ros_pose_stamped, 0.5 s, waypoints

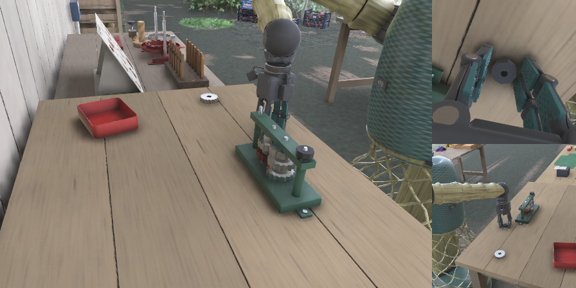R 547 132 20, -1 0 -100, -87 -49 0, 42. Base. Camera 742 909 418, -6 -86 -50, -100 4 4
pose: {position: {x: 0.5470, y: 0.1317, z: 0.0200}, orientation: {x: 0.864, y: -0.504, z: -0.003, w: 0.001}}
gripper: {position: 0.0418}
base: {forward: 0.0000, left: 0.0000, turn_left: 0.000}

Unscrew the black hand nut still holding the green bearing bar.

pose: {position: {x: 0.5469, y: 0.1319, z: 0.0755}, orientation: {x: 0.755, y: -0.656, z: 0.001, w: 0.002}}
base: {forward: 0.0006, left: 0.0000, turn_left: 0.000}
